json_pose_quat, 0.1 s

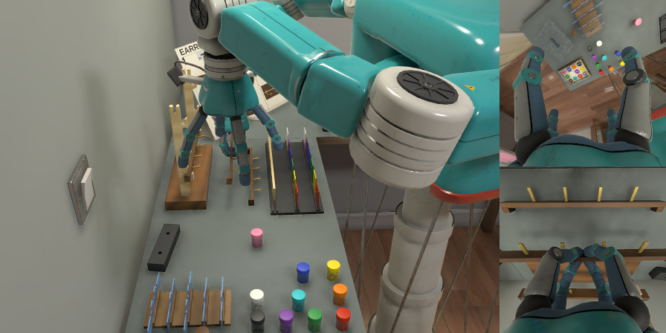R 334 -442 90, 12 -3 -99, 86 50 9, 7, tips 0 -10 122, 11 0 122, 0 11 123, -11 0 122. L 456 120 428, 0 0 -100, 1 -100 0, 126, tips 0 73 123, 73 0 123, 0 -73 123, -73 0 123. Base. Camera 593 751 812, -21 -82 -54, -96 27 -3
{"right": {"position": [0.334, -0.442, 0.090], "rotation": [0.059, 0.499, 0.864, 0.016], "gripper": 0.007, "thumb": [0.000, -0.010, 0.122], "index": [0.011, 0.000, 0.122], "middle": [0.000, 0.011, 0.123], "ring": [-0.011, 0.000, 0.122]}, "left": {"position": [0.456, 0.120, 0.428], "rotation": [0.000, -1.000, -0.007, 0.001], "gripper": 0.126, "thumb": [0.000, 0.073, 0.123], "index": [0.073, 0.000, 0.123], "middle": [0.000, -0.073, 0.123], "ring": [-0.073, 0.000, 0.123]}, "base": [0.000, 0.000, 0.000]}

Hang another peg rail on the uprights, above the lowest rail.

{"right": {"position": [0.351, -0.447, 0.135], "rotation": [0.050, 0.499, 0.865, 0.015], "gripper": 0.000, "thumb": [0.000, 0.013, 0.106], "index": [-0.020, 0.000, 0.096], "middle": [0.000, -0.021, 0.096], "ring": [0.020, 0.000, 0.098]}}
